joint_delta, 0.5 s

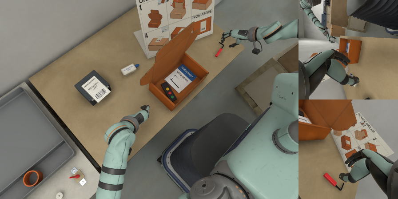R joints 59 121 -80 134 33 -16 75, 409 -391 110, 18 2 -98, 96 24 18, 32, tips 13 17 104, 18 62 106, 4 61 105. L joints 35 78 -19 129 116 -63 -48, 437 196 152, 51 -13 -85, 24 97 0, 49, tips 13 -8 104, 17 -70 105, 4 -70 105. Torso joints 188. Base. Camera 284 319 858, 21 -27 -94, -69 -73 5

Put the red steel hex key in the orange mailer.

R534453466573428193656499t500500500i500499499m500500500 L500501501500501500500500t500500500i500500500m500500500 B500500500
